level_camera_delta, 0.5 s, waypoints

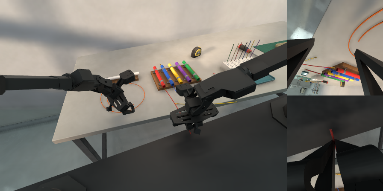R 131 456 280, -2 99 12, -98 1 -21, 1. L -101 442 393, 42 88 23, -52 2 86, 66. Camera 524, -6 70 71, 100 9 0

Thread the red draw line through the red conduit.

R489500542499499500499 L500500500500500500500
